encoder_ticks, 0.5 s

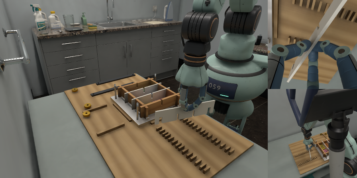R joints -1 26 115 0 32 -60, 427 12 127, 0 0 -100, 48 88 0, 2, tips 0 -11 147, 6 5 146, -6 6 146. Torso joints 291. Base. Camera 900 217 446, -64 -61 -46, -69 73 -1
2032,2345,3362,2048,2411,1369,2,0,-11,147,6,5,146,-6,6,146,291,0,0,2048

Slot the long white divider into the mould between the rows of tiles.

2213,2297,3390,2068,2452,1627,0,0,0,141,-5,-3,138,5,-3,138,291,0,0,2048
